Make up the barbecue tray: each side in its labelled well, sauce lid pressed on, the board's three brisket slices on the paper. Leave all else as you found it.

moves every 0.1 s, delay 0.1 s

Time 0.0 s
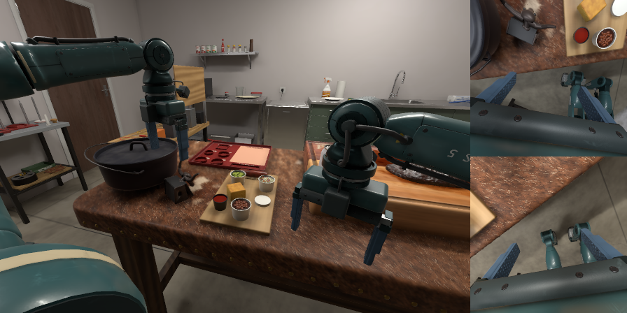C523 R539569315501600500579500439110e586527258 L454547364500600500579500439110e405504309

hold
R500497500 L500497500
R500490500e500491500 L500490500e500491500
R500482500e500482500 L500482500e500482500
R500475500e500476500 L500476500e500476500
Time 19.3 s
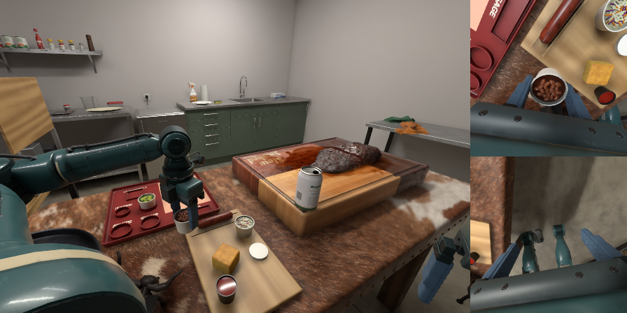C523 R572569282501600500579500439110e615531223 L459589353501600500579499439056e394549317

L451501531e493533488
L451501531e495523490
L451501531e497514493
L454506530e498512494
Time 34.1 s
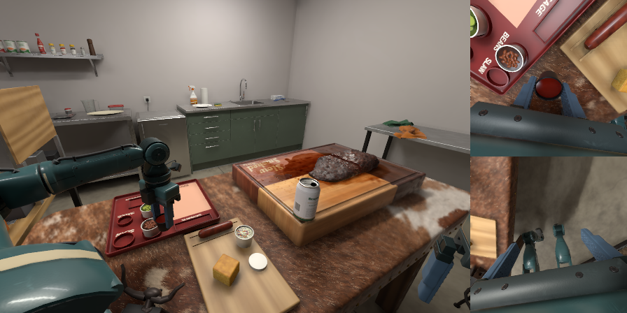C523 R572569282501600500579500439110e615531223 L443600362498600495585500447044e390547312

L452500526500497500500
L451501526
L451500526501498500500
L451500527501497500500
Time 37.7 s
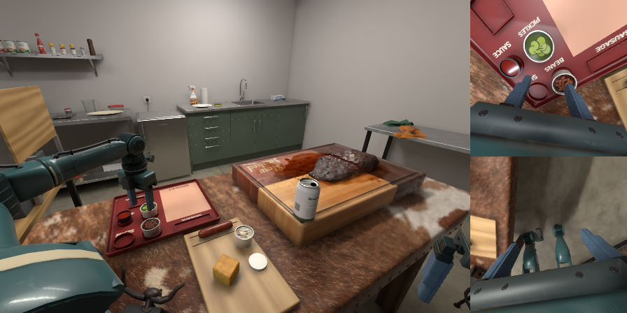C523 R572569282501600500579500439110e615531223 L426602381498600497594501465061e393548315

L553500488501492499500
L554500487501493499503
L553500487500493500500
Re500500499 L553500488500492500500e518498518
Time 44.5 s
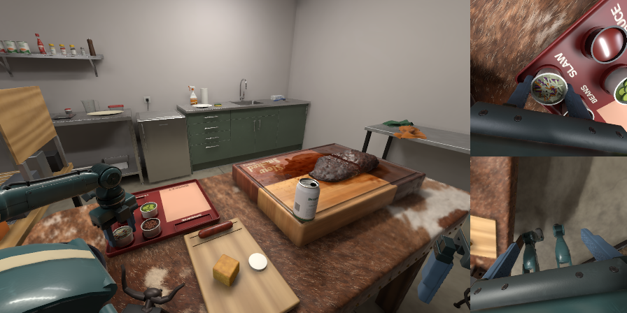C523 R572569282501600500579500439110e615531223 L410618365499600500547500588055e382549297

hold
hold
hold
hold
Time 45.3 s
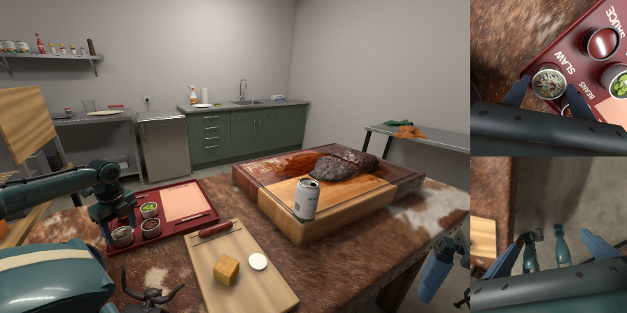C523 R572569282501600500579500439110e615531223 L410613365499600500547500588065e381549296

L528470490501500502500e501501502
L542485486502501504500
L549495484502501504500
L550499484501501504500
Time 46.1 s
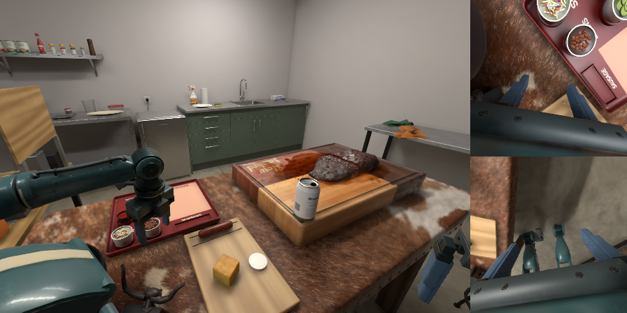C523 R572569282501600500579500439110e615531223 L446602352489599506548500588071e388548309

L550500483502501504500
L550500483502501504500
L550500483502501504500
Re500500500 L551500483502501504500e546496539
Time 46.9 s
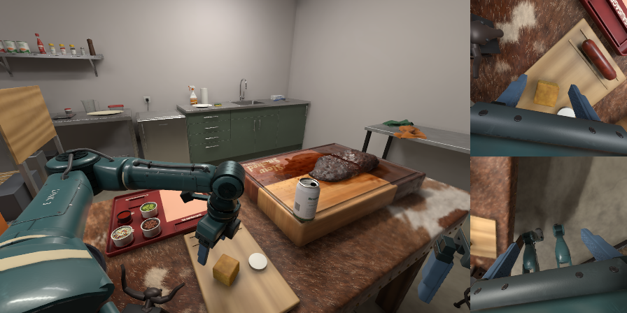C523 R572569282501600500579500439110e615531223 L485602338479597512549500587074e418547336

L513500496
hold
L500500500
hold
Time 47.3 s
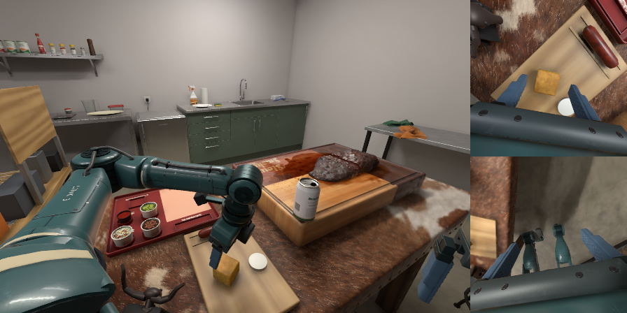C523 R572569282501600500579500439110e615531223 L489602337478597513550500587074e427547339

L500501499500500500500
L501509499
L502518498500500500497
L502526498500500500496
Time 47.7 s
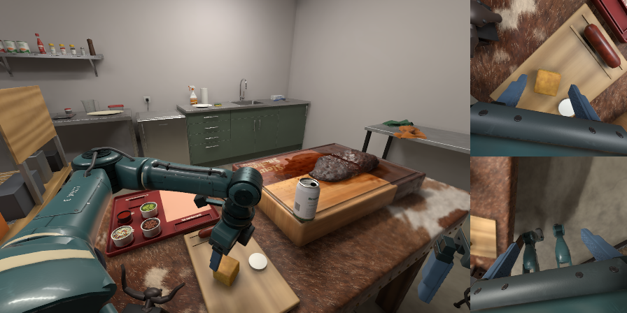C523 R572569282501600500579500439110e615531223 L490604336478597513550500587074e427547340

L502529499
L501527500500500500497
L500521500e502503501
L500512500500501500497e501501500
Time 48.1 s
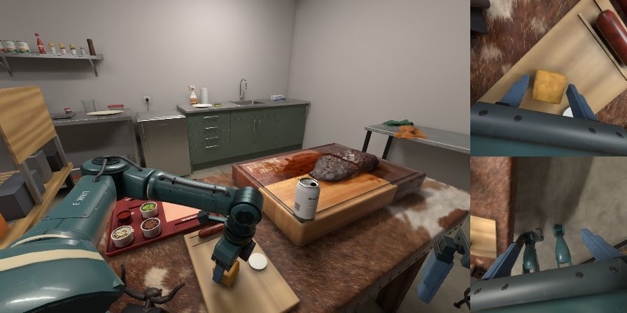C523 R572568282501600500579500439110e615531223 L490616336478597512550500587067e429551340

hold
L500500500500500500497
hold
L500500500500500500497
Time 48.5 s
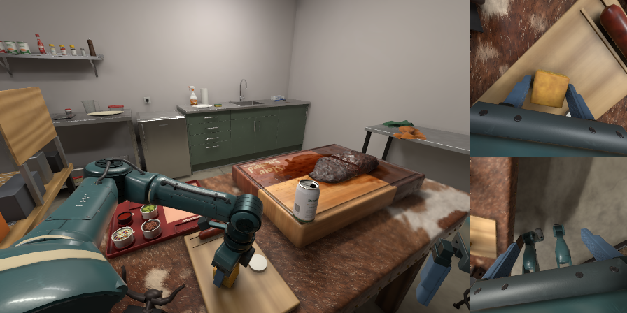C523 R572570282501600500579500439110e615532223 L490619336477597513550500586061e429553340

hold
L500499500500500500497
hold
L500500500500500500497
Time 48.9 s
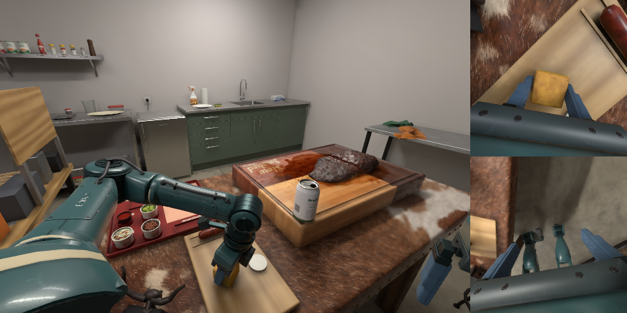C523 R572570282501600500579500439110e615532223 L490619336478597513550500586055e429553340

hold
L500500500500500500497
hold
hold
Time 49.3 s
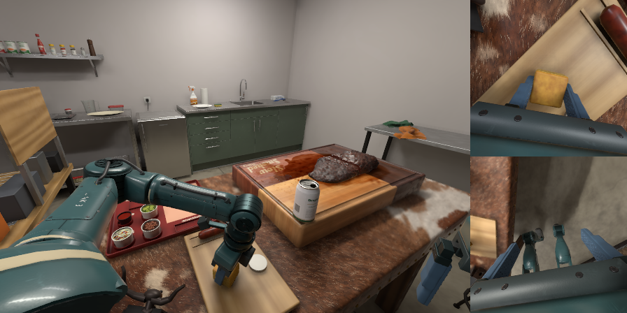C523 R572570282501600500579500439110e615532223 L490619336478597513550500586051e429553340

hold
L500500500500500500497
L500500500500500500496
L500500500500500500509
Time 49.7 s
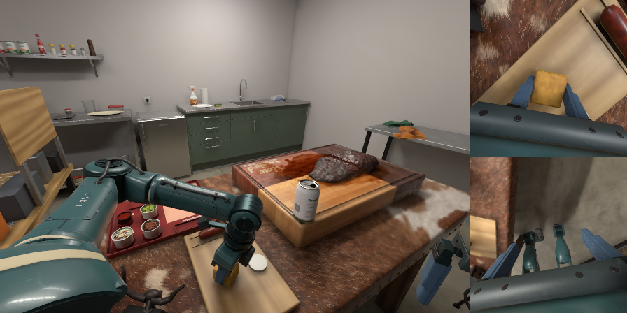C523 R572570282501600500579500439110e615532223 L490619336478597513550500586048e429553340

L500500500500500500497
L500500500500500500496
L500501500500500500509
L500501500500500500497
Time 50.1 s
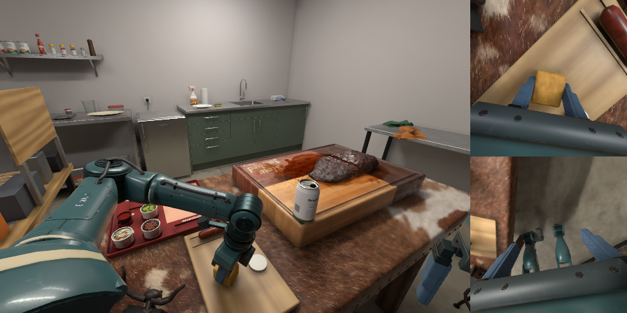C523 R572570282501600500579500439110e615532223 L490618336478597513550500586046e429553340

hold
hold
hold
L500490500
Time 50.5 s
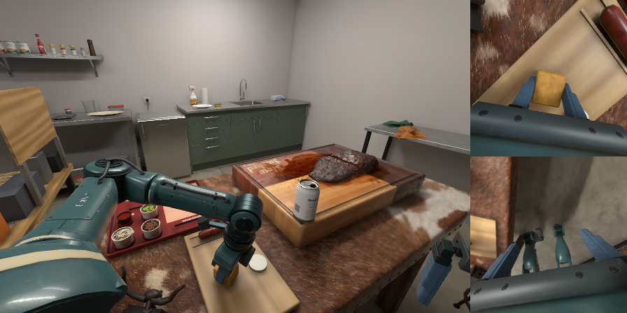C523 R572570282501600500579500439110e615532223 L490618336478597513550500586045e429553340

L499478501
L494463505500501500500
L486457511500502500500
L474467522500505499500
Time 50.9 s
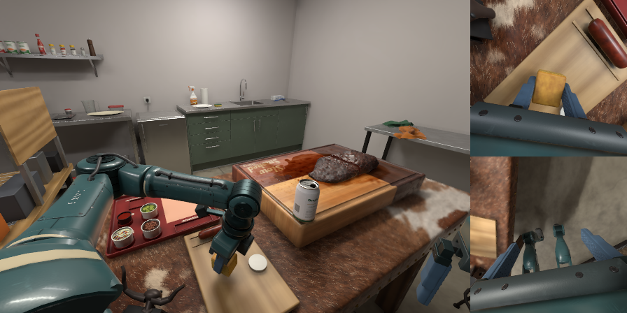C523 R572570282501600500579500439110e615532223 L488605338478597513552500586045e425549339

L463484531500507500500
L456496535500508500500
L456499536500508500500
L455500537500508500500
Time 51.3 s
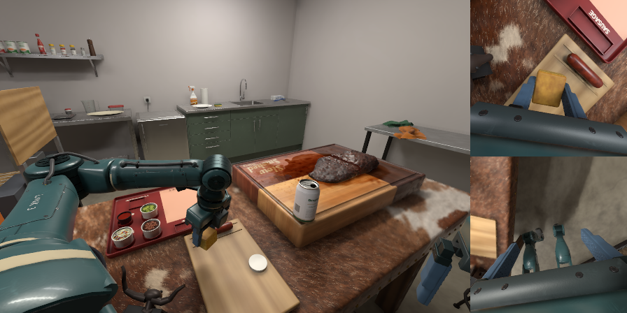C523 R572570282501600500579500439110e615532223 L471601352480597516560500580045e408548329

L455500537500508500500
L456500536500508500500
L456500536500508500500
L456500537500508500500
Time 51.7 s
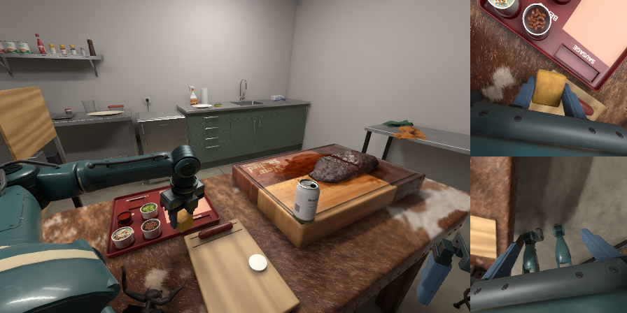C523 R572570282501600500579500439110e615532223 L455601366482597517568500573045e399548322

L455500537501508501500
L456500537501508501500
L456499537501508500500
L456499536500508500500
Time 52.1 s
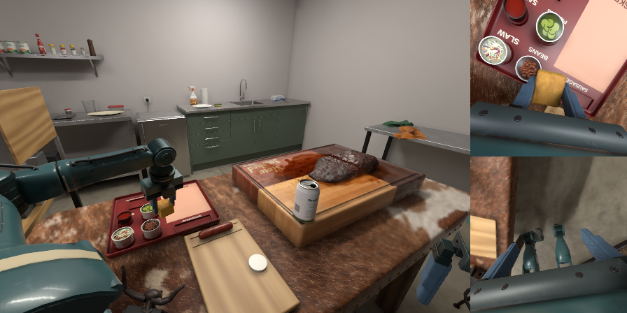C523 R572570282501600500579500439110e615532223 L437601381483597519576500565045e394548316

L456500536500508500500
L457500536501509500500
L457500537501509500500
L458500537501508500500
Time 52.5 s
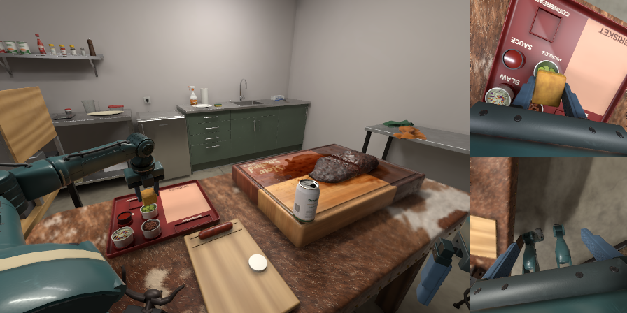C523 R572570282501600500579500439110e615532223 L418601397486597521583500555045e394548316

L458501537501508500500
Re500500499 L459505535501508500500e521499521
L464511532501507500500
L477516522501504501500
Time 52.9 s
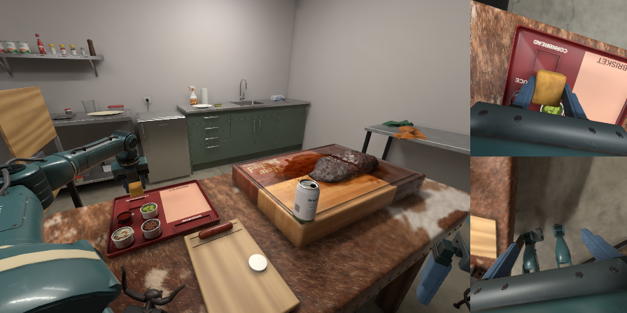C523 R572570282501600500579500439110e615532223 L399603413489597523589499545045e403548325

L490521510500502501500
L498514504
hold
hold
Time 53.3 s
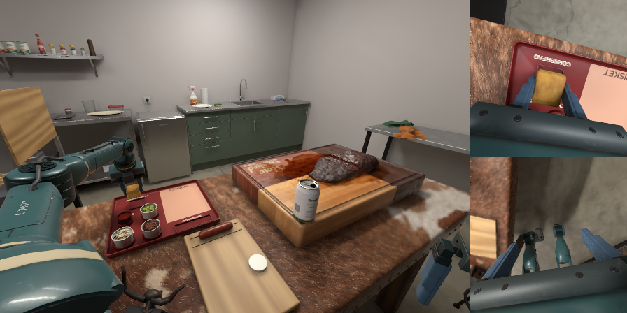C523 R572570282501600500579500439110e615531223 L396609416489597523590500543045e406549328

L501500500
hold
hold
L500508501
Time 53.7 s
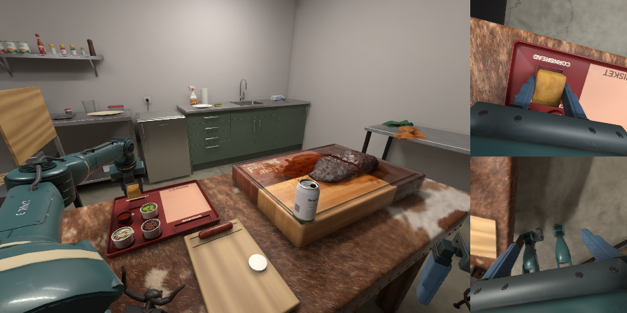C523 R572570282501600500579500439110e615531223 L396609416489597523590500543045e406549328

L501516502
L501521502
L501520502
L500517501
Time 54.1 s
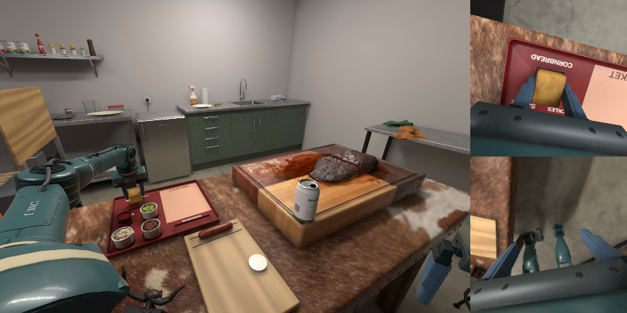C523 R572570282501600500579500439110e615531223 L396617417489597523590500543045e409552330

L500513500
L501507500
L500502500501500500517
hold
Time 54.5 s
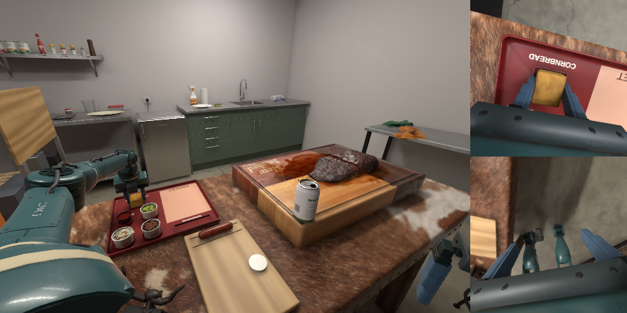C523 R572570282501600500579500439110e615531223 L396621417489597523590500543045e409553330

hold
hold
hold
hold
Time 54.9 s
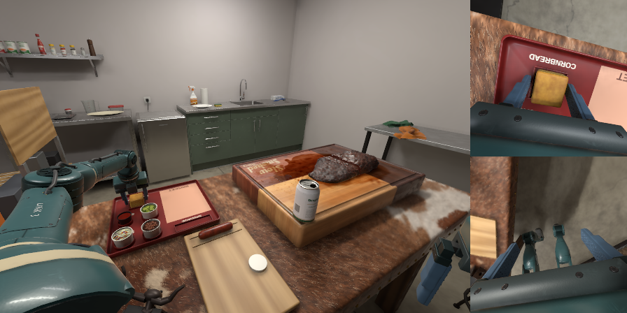C523 R572570282501600500579500439110e615531223 L396621417489597524590500543062e409553330

L500490500
L502477499499500500500
L507463497499503500500
L514457493499507500500
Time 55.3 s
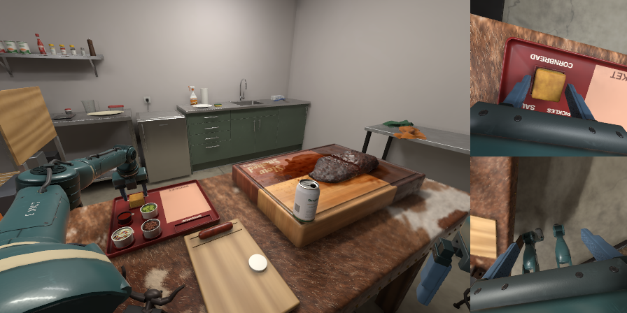C523 R572570282501600500579500439110e615531223 L397614416489597523590500543062e408552329

L524468488498512501500
L533485483497517501497
L538497481496520501500
L539500480496520501500
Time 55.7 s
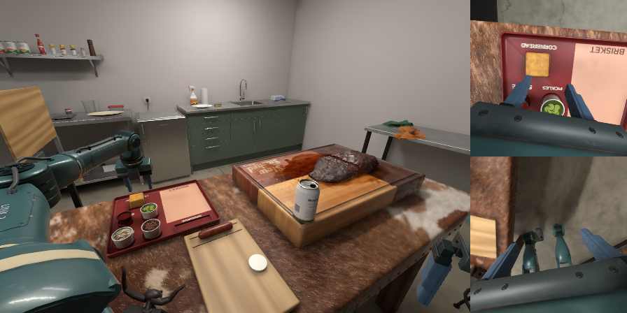C523 R572570282501600500579500439110e615531223 L407603411492597522597502525059e402548324

L539501481496520501500
L539501481496520501500
L539501481496520501500
L539501480496520501500
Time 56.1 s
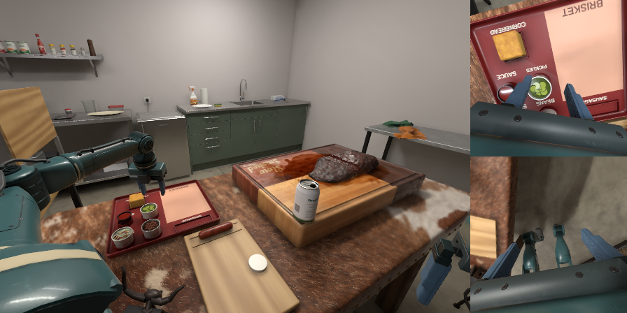C523 R572570282501600500579500439110e615531223 L426603402496598519600505492059e399548322

L538500480496519501497
L538500481496519501500
L539500481496520501500
L539501481496520501500
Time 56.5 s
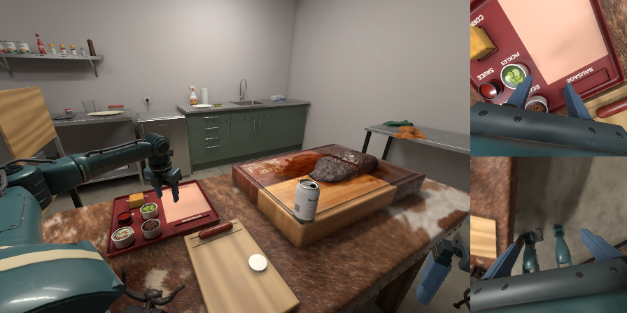C523 R572570282501600500579500439110e615531223 L442603393499599514593506464056e400548323

Re500501500 L538500480496520501500e508496508
L538500480496520501500
L538499481496520501500
L538501481496519501497
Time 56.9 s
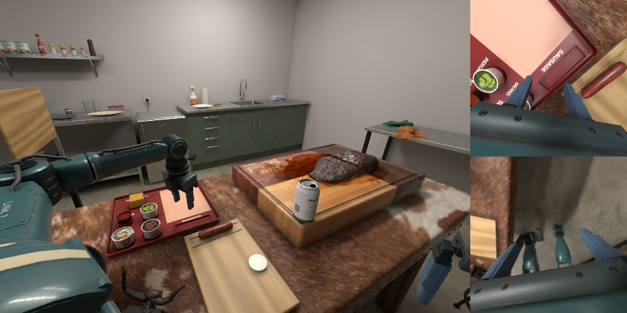C523 R572570282501600500579500439110e615532223 L457603385500600509579505439056e404547326

L538500481496519501500
L537500480496520501500
L537500480496520501500
L536500481496518501500
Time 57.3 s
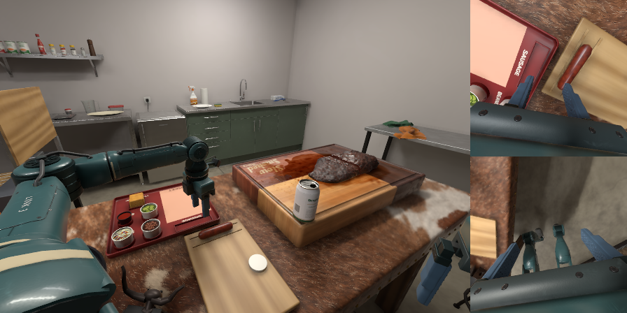C523 R572570282501600500579500439110e615532223 L473603376500600503558503418053e411547332

L529500486497515501500
L520500490498511500500
L510500495
hold
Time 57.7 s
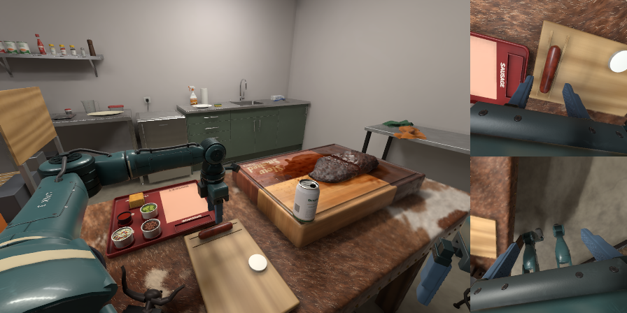C523 R572570282501600500579500439110e615532223 L482603372499600500544500410053e416548335

L500500500500500500500
hold
L500502500
L500509500
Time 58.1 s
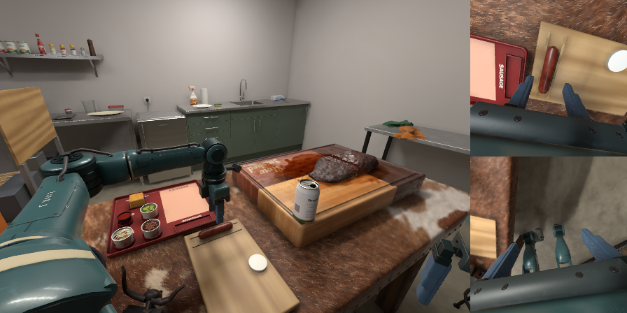C523 R572570282501600500579500439110e615532223 L482604371499600500544500410053e416548335

L500518501500501500494
L499527501e501504501
L500532501500500500490e502504501
L500529501
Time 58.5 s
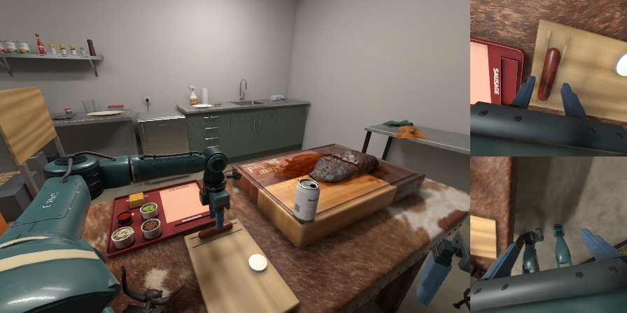C523 R572570282501600500579500439110e615532223 L482614372499600500543500410040e417549335

L500522501
L500512500
L500504500
hold
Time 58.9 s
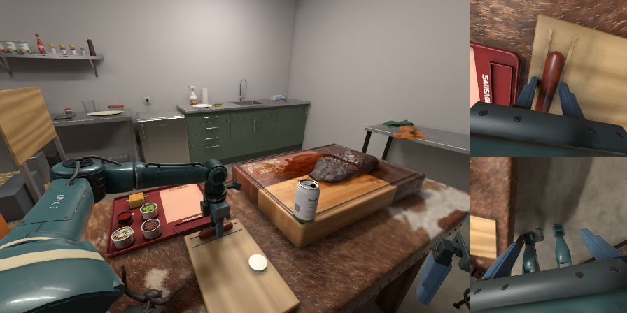C523 R572570282501600500579500439110e615532223 L482620372499600500543500410040e418551335

L500499500500500500483
hold
L500500500
hold
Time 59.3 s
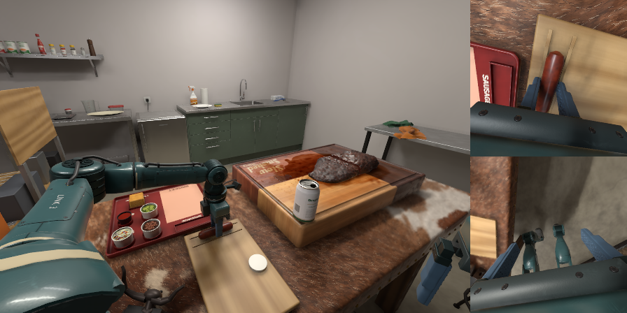C523 R572570282501600500579500439110e615532223 L482620372499600500543500410027e418551335

L500500500500500500493
hold
hold
hold
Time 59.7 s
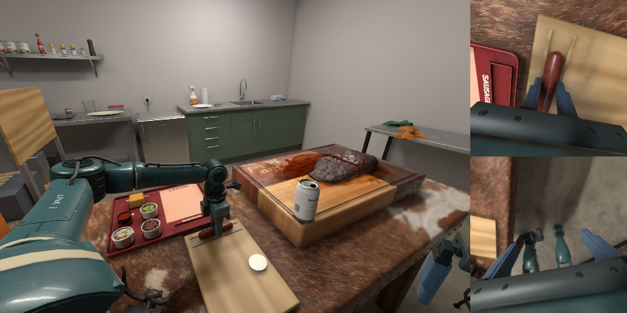C523 R572570282501600500579500439110e615532223 L482620372499600500543500410026e418551335

L500491500
L499479501
L495464504
L487458508
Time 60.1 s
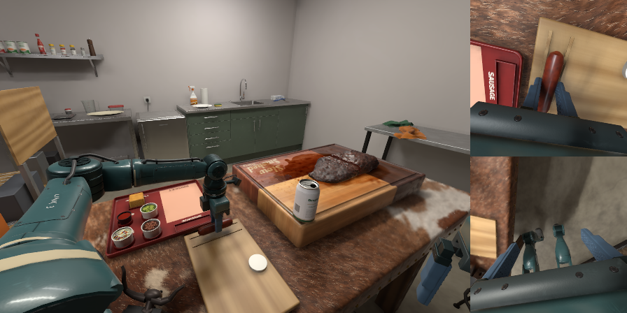C523 R572570282501600500579500439110e615532223 L482614372499600500543500410026e417550335

L474466517
L462483524
L457501527500500500500
L461512525
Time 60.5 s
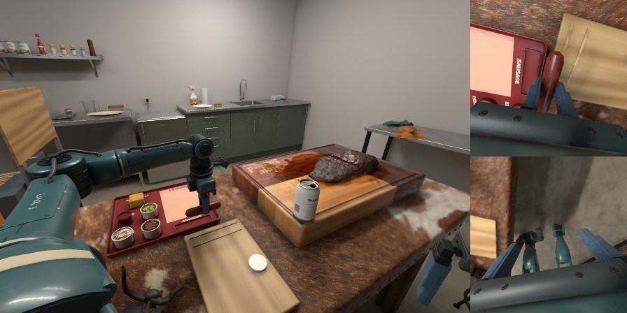C523 R572570282501600500579500439110e615532223 L470603380500600500543500410026e413547333

L475519517
L488520508
L498513502
L500505500
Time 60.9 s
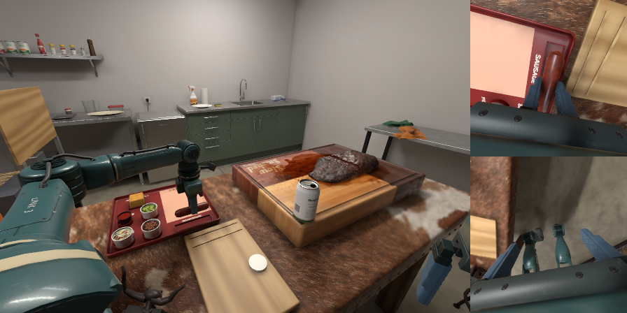C523 R572570282501600500579500439110e615532223 L461610386499600500543500410026e410549331

hold
hold
L500508499
L500516499e500499501
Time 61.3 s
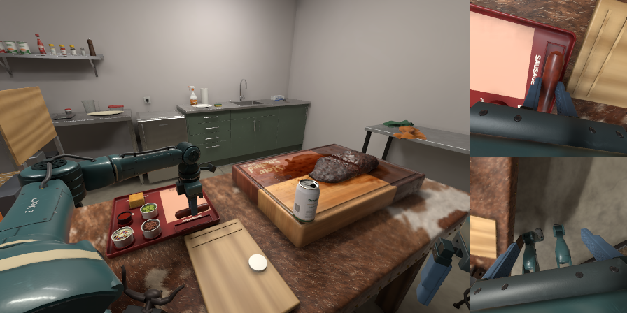C523 R572570282501600500579500439110e615532223 L461612386500600500543500410026e410550331

L500520499
L500519499
L499517499
L499513500
